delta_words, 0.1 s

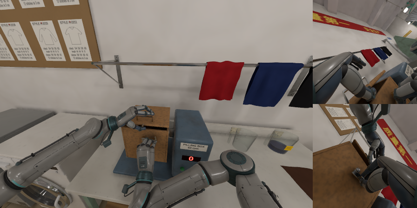R -39 400 376, 24 29 93, -25 -90 35, 2, tips 16 41 122, 21 59 122, 4 58 123, -12 56 120, -28 58 108. L -43 286 409, 80 50 32, -47 86 -18, 71, tips 16 -4 122, 21 -90 123, 4 -90 123, -12 -91 120, -28 -91 104. Camera 673, 0 44 90, 100 0 0

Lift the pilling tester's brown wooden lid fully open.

R right 0 tipaway 0 close 2t500513495i499495499m500494497r500500500l500500500 L left 2 up 20 away 13 tipnear 1 ccw 1 tipright 1 close 1t499499500i500500500m500499500r500500500l500500500
